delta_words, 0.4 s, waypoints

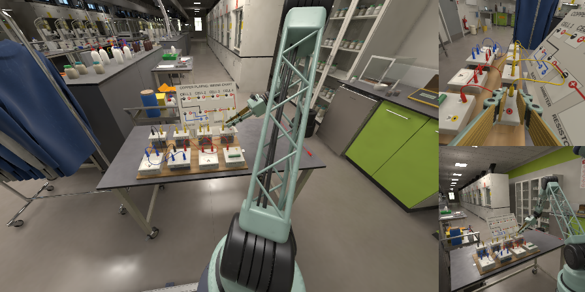R 68 487 838, -83 55 -10, -11 1 99, 26. Base. Camera 645, 0 63 78, 100 0 0

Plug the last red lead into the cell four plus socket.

R right 56 up 75 near 2 tipnear 1 cw 16 tipright 18 B500500500
